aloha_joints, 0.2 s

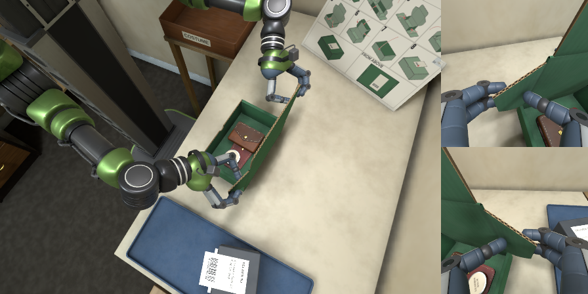R joints 10 -6 94 63 -70 31, 579 -166 167, 80 20 -57, 24 -97 0, 23, tips 0 -20 128, 12 19 130, -12 22 131. L joints 6 1 86 64 -76 28, 605 120 167, 75 -34 -56, -41 -91 0, 24, tips 0 21 128, 12 -20 130, -12 -22 131. Torso joints 818. Base. Camera 628 -262 706, -25 28 -93, 87 48 -9
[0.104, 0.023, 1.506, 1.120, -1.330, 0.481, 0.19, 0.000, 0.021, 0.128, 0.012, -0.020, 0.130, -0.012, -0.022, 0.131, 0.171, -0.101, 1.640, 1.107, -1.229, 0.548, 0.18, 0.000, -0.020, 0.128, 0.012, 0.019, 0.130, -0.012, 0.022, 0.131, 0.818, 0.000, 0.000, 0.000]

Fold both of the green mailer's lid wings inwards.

[-0.007, -0.102, 1.633, 1.064, -0.987, 0.664, 0.06, 0.000, 0.017, 0.127, 0.012, -0.017, 0.129, -0.012, -0.017, 0.128, 0.028, -0.207, 1.736, 1.018, -0.859, 0.764, 0.07, 0.000, -0.012, 0.124, 0.012, 0.014, 0.127, -0.012, 0.014, 0.127, 0.818, 0.000, 0.000, 0.000]
